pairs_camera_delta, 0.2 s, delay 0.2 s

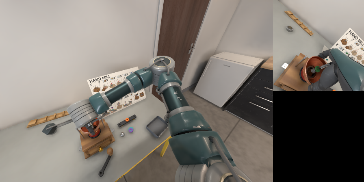R -241 176 476, 0 79 62, -55 -52 66, 89, tips 15 -5 124, 24 99 126, 7 99 125, -10 40 66, -21 39 59. Base. Camera 586, 0 -79 -61

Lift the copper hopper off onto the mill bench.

position x=+0 y=+0 z=+0 grip=-15 thumb thumb_x=+1 thumb_y=+12 thumb_z=+2 index index_x=-1 index_y=-5 index_z=+1 middle middle_x=-1 middle_y=-2 middle_z=+1 ring ring_x=+0 ring_y=+0 ring_z=-4 little little_x=+0 little_y=+0 little_z=-3 | base forward=+0 left=+0 turn_left=+0.0
